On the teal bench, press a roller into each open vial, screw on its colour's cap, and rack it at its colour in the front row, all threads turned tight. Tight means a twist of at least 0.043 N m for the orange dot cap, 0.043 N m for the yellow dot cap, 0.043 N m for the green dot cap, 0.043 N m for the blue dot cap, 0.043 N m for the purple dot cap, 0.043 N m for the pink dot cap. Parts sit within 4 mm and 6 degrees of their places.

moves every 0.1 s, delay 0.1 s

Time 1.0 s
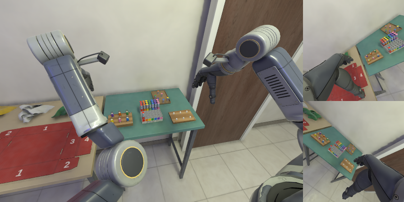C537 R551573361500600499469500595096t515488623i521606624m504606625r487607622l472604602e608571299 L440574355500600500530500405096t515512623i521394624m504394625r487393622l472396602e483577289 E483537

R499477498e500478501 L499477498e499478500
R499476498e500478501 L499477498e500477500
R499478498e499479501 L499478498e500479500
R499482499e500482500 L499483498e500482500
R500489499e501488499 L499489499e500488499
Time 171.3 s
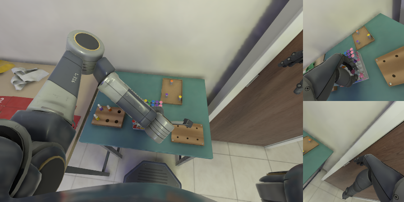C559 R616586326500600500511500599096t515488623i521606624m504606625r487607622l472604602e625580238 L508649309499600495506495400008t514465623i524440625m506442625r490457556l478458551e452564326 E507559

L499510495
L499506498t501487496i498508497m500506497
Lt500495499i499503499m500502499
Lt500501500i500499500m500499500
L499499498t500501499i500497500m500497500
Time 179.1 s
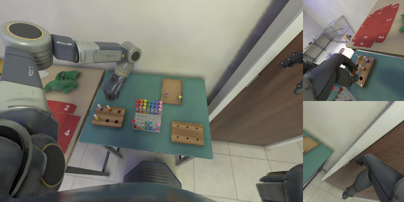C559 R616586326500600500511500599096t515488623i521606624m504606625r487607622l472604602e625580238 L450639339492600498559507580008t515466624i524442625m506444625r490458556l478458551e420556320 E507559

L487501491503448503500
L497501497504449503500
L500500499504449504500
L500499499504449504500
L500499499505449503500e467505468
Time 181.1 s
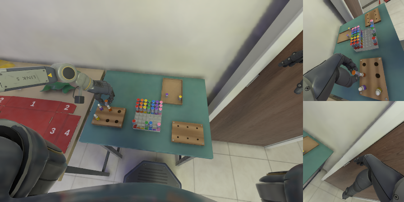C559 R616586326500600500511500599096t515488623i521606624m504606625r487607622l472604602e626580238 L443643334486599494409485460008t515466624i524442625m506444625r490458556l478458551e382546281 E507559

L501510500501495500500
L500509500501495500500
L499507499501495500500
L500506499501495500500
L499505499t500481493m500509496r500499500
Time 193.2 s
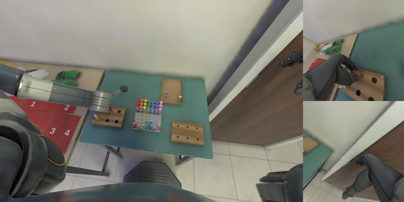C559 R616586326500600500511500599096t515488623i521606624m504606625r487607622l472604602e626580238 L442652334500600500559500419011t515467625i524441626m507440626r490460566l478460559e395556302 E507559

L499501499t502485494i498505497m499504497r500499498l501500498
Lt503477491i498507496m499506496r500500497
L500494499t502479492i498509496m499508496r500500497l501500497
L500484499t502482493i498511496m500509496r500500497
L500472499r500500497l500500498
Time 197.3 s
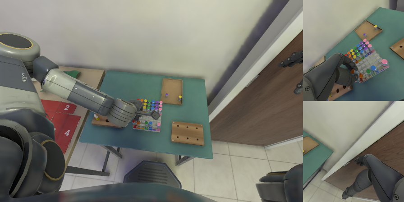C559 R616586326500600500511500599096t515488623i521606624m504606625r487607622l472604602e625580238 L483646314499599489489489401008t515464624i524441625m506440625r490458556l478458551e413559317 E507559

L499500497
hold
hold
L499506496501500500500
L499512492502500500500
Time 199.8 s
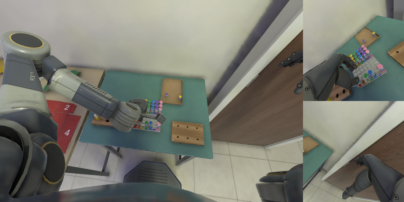C559 R616586326500600500511500599096t515488623i521606624m504606625r487607622l472604602e626580239 L491642316499600495485495401025t515473624i524433625m506434625r490460565l479460559e419561320 E507559

L542500532501507499500l500501501
L541500532501507499500
L541499531502508499500
L541499531502508499500
L541500531501507499500
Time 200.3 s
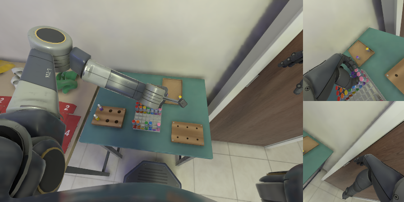C559 R616586326500600500511500599096t515488623i521606624m504606625r487607622l472604602e625580238 L511642332499600497472497404025t515473624i524433625m506434625r490460566l478461560e433560324 E507559

L540507531501506499500
L539515530502506499500
L536524528502507500500
L532529526502506500500
L524527519501504499500
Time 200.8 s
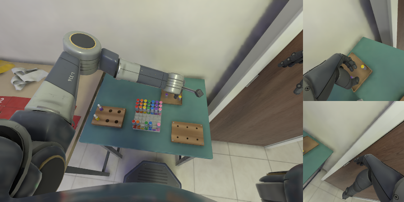C559 R616586326500600500511500599096t515488623i521606624m504606625r487607622l472604602e625580238 L534648350499600499460499408025t515473624i524433625m506434625r490460566l478461560e450564326 E507559

L515521512501503499500
L506512506
L500504501
hold
hold
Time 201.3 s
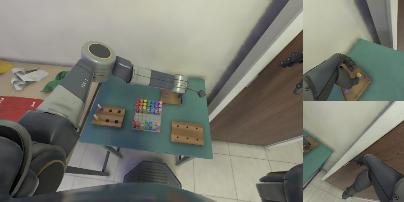C559 R616586326500600500511500599096t515488623i521606624m504606625r487607622l472604602e625580238 L542658356500600500456500410025t515473624i524433625m506434625r490460566l478461560e459571324 E507559

hold
hold
L499507499
L499514500
L499517500
L499515499
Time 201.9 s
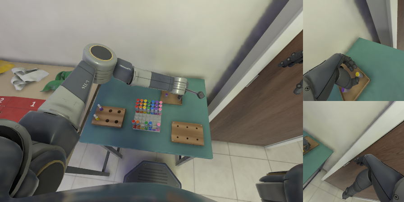C559 R616586326500600500511500599096t515488623i521606624m504606625r487607622l472604602e625580238 L542661356500600500456500410025t515473624i524433625m506434625r490460566l478461560e460573324 E507559

L499510499
L499506499t500496500i500503500m500503500
Li500504500m500504500
L498501499t500496500
Lt500496500i500504500m500504500
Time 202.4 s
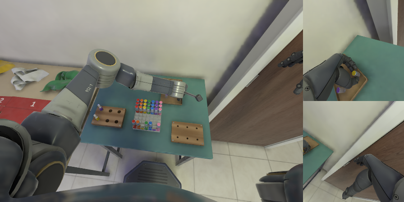C559 R616586326500600500511500599096t515488623i521606624m504606625r487607622l472604602e625580238 L542666357500600500456500410020t515471624i524435625m506436625r490460566l478461560e461576323 E507559

Li500504500m500504500
Lt500496500i500504500m500504500
Lt500496500i500504500m500504500
Lt500501500i500505500m500499500
Lt501495498i499502499m500502499
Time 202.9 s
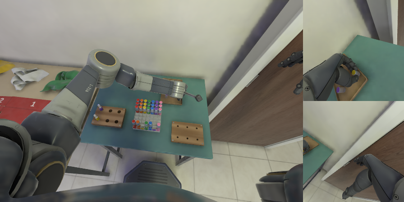C559 R616586326500600500511500599096t515488623i521606624m504606625r487607622l472604602e625580238 L541666357500600500456500410012t515467625i524440625m506441625r490460566l478461560e461576323 E507559

Lt501487496i498504498m500505498r500500498l501499498
L499499499t502481494i498505498m499508497r500500497
Lt501486496m499506498l501500497
Li499507498m499507497r500500497l501500497
Li499508497m500507497r500500497
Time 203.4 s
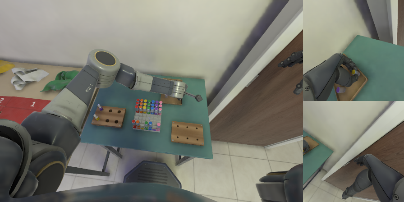C559 R616586326500600500511500599096t515488623i521606624m504606625r487607622l472604602e625580238 L541666356500600500456500410009t515465624i523440626m506441625r490460563l479460557e461576323 E507559

Lt501487496l500500498
L498495499t501486495r500500497l500500498
L498487499l500500498
L497476499500497500500m500508497r500499497l500499498
L494467497500492500500t501485495i498508497m500508496l500499498e493485504
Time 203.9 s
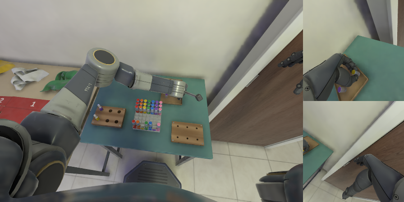C559 R616586326500600500511500599096t515488623i521606624m504606625r487607622l472604602e625580238 L541664356500600500456500410009t515465624i524441625m506441625r490460559l479460554e460575323 E507559

L485461495500480500500r500499498
L475460492499464501500t502483494i498509497m499509496r500499498l500499499
L468463490499454502500t502482493l500499499
L465469488500450502500r500499499
L464479488500448502500r500498499
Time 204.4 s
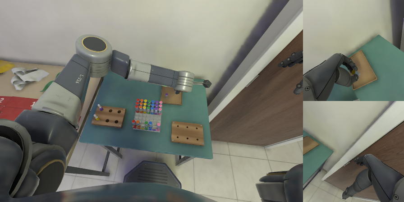C559 R616586326500600500511500599096t515488623i521606624m504606625r487607622l472604602e625580238 L532644354499600499503499400009t515465624i523441625m506442625r490459556l478459551e459566325 E507559

L464490488500448503500i499510496
L464498489500448503500
L464500488500448503500e512502498
L463501488500448503500e509487499
L464500488501448503500e508481500
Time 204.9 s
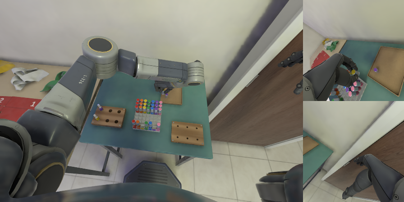C559 R616586326500600500511500599096t515488623i521606624m504606625r487607622l472604602e625580238 L513638348497600498584501446008t515464624i525441625m505442625r490457556l478458551e463566324 E507559

L464499489501448503500e501481501
L464500489501448503500e492490503
L464499489502447503500e478502504
L464500489502447503500e464513504
L463501489501448503500e455515502
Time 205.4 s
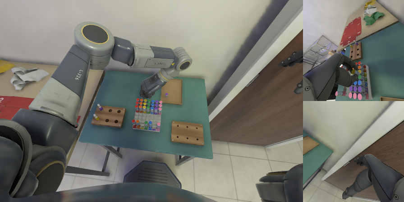C559 R616586326500600500511500599096t515488623i521606624m504606625r487607622l472604602e625580238 L494638342495600497592506538008t515464623i525441625m505442625r490457556l478458551e459559325 E507559

L463501488502449503500
L464499488502449504500
L465499488502449504500
L465500488503449504500
L464500489503449504500t502484495i497511497
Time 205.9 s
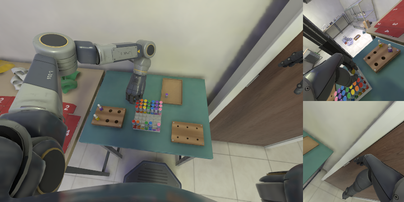C559 R616586326500600500511500599096t515488623i521606624m504606625r487607622l472604602e625580238 L475639335493600495520507598008t515464623i525441625m505442625r490457556l478458551e430564323 E507559

L464500489503449504500
L464499488504449504500
L464499488504449505500
L464500488504449505500
L465500489504449505500
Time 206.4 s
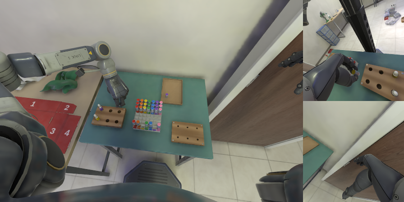C559 R616586326500600500511500599096t515488623i521606624m504606625r487607622l472604602e626580238 L457639330490599493431498572008t514465624i524441626m505442625r490457556l478458551e396563303 E507559

L465499489505449504500
L465499488505450505500
L465499488505450505500
L467502490505452505500
L472506491505458504500
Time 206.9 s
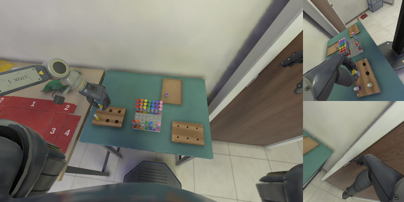C559 R616586326500600500511500599096t515488623i521606624m504606625r487607622l472604602e626580238 L438639324488599492402487485008t514465624i524441626m505442625r490457556l478458551e377553270 E507559

L481509494504470503500e499483479
L491509497502485501500
L497507499
hold
hold
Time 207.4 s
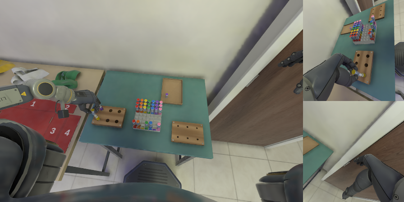C559 R616586326500600500511500599096t515488623i521606624m504606625r487607622l472604602e626580239 L429643321488599491420485442008t514465624i524441626m505442625r490457556l478458551e376546259 E507559

hold
L500499499
hold
hold
L500500500
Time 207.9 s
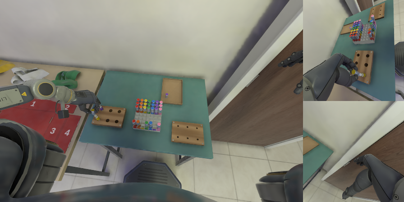C559 R616586326500600500511500599096t515488623i521606624m504606625r487607622l472604602e626580239 L429643321488599491420485442008t514465624i524441626m505442625r490457556l478458551e376546259 E507559

hold
Lt502483494i497511495
hold
hold
L500504499500498501500
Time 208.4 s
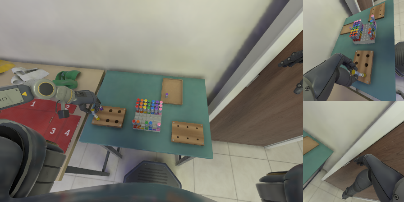C559 R616586326500600500511500599096t515488623i521606624m504606625r487607622l472604602e626580239 L429643321488599491420485442008t514465624i523441625m505442625r490457556l478458551e376546260 E507559

L500509498500497501500
L500510499500497500500
L500509499501496500500
L500508499501496501500
L500506499501497501500
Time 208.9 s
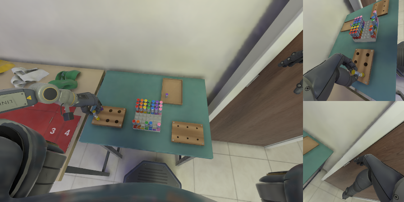C559 R616586326500600500511500599096t515488623i521606624m504606625r487607622l472604602e626580238 L429647321488599491423484438008t514465624i523441625m505442625r490457556l478458551e376546262 E507559

L499505499
L499503498
L498502497501500497500
L497502497503500495500
L496502497505500494500
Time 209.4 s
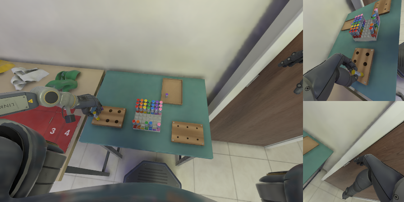C559 R616586326500600500511500599096t515488623i521606624m504606625r487607622l472604602e626580238 L428650321490599492424487436008t514465624i523441625m505442625r490457556l478458551e376548262 E507559

L497502497505500494500
L498503498504500494500
L498503499503500495500
L499502499502500497500
hold
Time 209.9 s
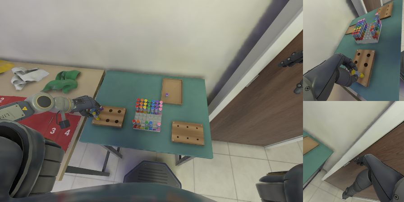C559 R616586326500600500511500599096t515488623i521606624m504606625r487607622l472604602e626580239 L428651321500600500424500435008t514465624i523441625m505443625r490457556l478458551e374559249 E507559

hold
hold
L499502499499521501500
L499502499500542501500
L500503499500552499500
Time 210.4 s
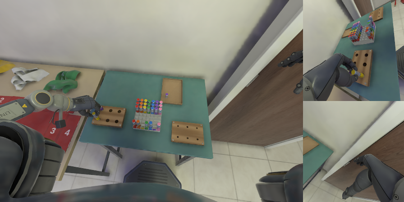C559 R616586326500600500511500599096t515488623i521606624m504606625r487607622l472604602e626580239 L428651321499600500412499453008t514465624i523441625m505443624r490457556l478458551e374563249 E507559

L500503500499555500500
L500502500499556500500
L500502500500556500500
L500502499500556500500e517502554
L499502499500556501500
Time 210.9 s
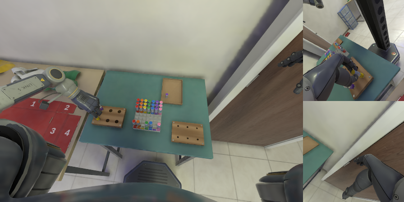C559 R616586326500600500511500599096t515488623i521606624m504606625r487607622l472604602e626580239 L428651321501600501413500550008t514465624i523441625m505443624r490457556l478458551e378569271 E507559

L500503499500556501500
L500503500500556501500
L500503500500556501500
L499503500500556501500
L500503500500556501500
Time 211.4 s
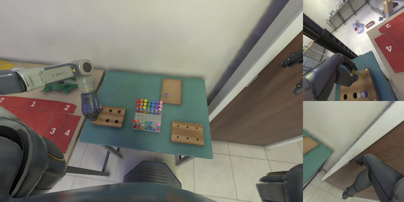C559 R616586326500600500511500599096t515488623i521606624m504606625r487607622l472604602e626580238 L428652321501600500498500600008t514465624i523441625m505443624r490457556l478458551e388566294 E507559

L500503499501557501500
L500503499501557501500
L500503500501556500500
L499503500500556500500e511487510
L500503500500556500500
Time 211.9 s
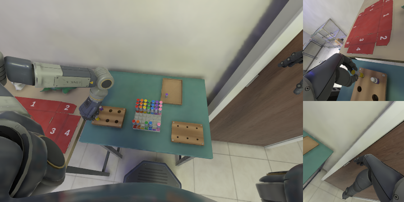C559 R616586326500600500511500599096t515488623i521606624m504606625r487607622l472604602e625580238 L428652320500600500586500552008t514465624i523441625m505443624r490457556l478458551e397557306 E507559

L500503499501556500500e503486502
L500503499501556500500e490496491
L500503499500556500500e483497484
L500503500500555499500t501485495i499509497m501506498e482489480
L500502499501538499500t501494498i500504499m500502499
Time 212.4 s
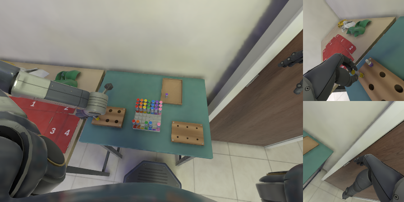C559 R616586326500600500511500599096t515488623i521606624m504606625r487607622l472604602e625580239 L428652320499600499588500453008t514465624i523441625m505443624r490457556l478458551e395552303 E507559

L500500499t500501500i500499500m500499500
L500499500500501500500t500502500i499498500m499498500
L500498501500494500500t500503500i499497500m500497500
L500498501501478500500t500504500i499496500m500496500e500513504
L499499499501459500500
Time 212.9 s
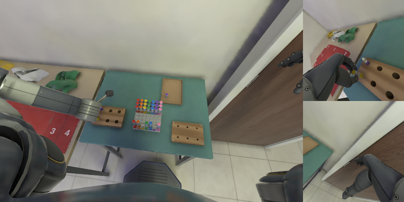C559 R616586326500600500511500599096t515488623i521606624m504606625r487607622l472604602e626580238 L428651320500600499578500437013t514468624i523439625m505440625r490457556l478458551e393548299 E507559

L499499499500449500500t501503500i500498500m500497500r500502502l500501501
L500500499500447500500i501499500m501497500r500501504l501503503
L500500499500446500500r500503505l501502505
L500500499500446500500i501499500m501498501r500501506l500501503e500528497
L500500499500447500500l500500502e497519495
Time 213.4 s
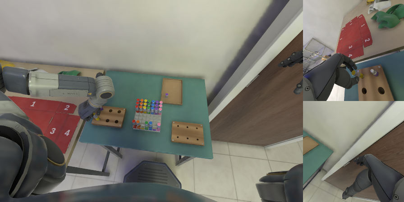C559 R616586326500600500511500599096t515488623i521606624m504606625r487607622l472604602e626580238 L428651320500600500595500532021t515472624i523436625m506435625r490459560l479461555e394562302 E507559

L499500498500447500500r500500504l500500502e498506497
L499500499500447500500
L499500499500447499500
L499500499500447499500r500500502l500500502
L499500499500447500500
